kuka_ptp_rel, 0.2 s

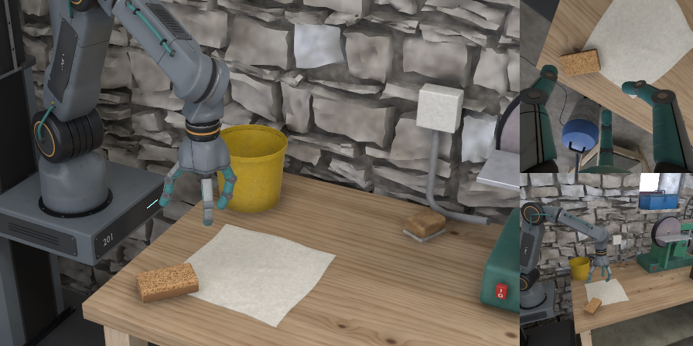R joints 19 18 99 -21 74 -46, 489 -144 183, 0 0 -100, 99 11 0, 84, tips 0 -83 146, 30 17 146, -29 17 146. Torso joints 320. Camera 1180 -1267 969, -40 78 -48, 89 46 0

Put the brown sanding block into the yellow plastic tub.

PTP_REL {A1 0.31, A2 0.28, A3 2.22, A4 1.15, A5 -2.76, A6 8.40}
GRIP(84.5)
